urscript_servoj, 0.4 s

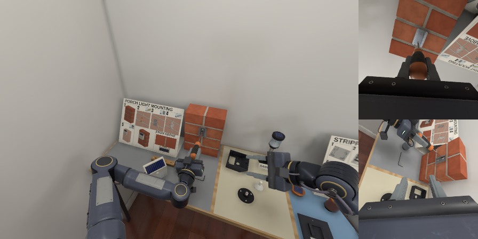R joints 55 78 115 115 100 -70 -60, 467 -100 286, 41 70 -58, 68 19 71, 48. L joints 43 84 64 129 -13 -88 109, 544 120 201, 100 0 0, 0 96 -27, 29. Torso joints 518. Base. Camera 54 29 747, 76 27 -59, 33 -94 0
servoj([0.9672, 1.3669, 2.0009, 2.0051, 1.7516, -1.2237, -1.0400]) # right
rq_move(145) # right
servoj([0.7540, 1.4603, 1.1158, 2.2548, -0.2285, -1.5285, 1.9105]) # left
rq_move(188) # left
set_torso([0.518])
set_base([0.000, 0.000, 0.0000])

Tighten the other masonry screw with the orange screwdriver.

servoj([0.9701, 1.3714, 1.9969, 2.0081, 1.7478, -1.2211, -1.0420]) # right
servoj([0.5670, 1.1784, 0.8630, 2.2450, -0.1005, -1.5743, 1.3697]) # left
rq_move(255) # left
set_torso([0.520])
set_base([0.000, 0.000, -0.0003])
